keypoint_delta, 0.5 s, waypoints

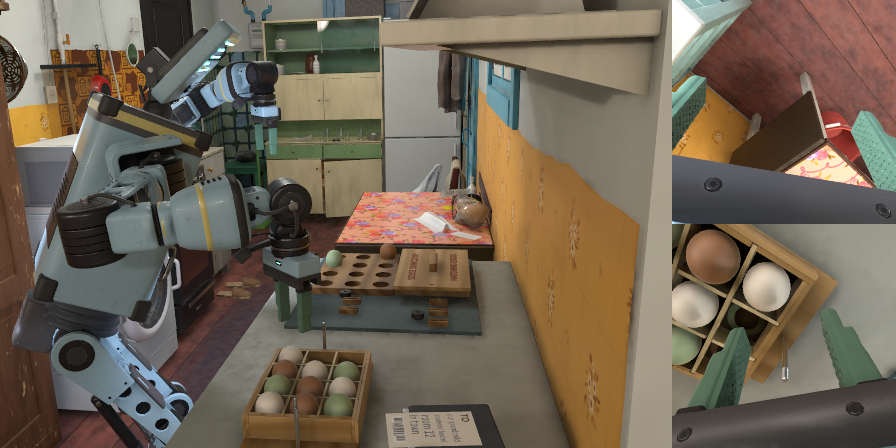R -87 433 1013, 0 100 -1, -59 1 80, 54. L -209 245 1830, 0 100 0, -42 0 91, 110. Base. Camera 540, -1 25 97, 100 3 0

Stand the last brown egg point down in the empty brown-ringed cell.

R568493687497499499502499503 L500499500
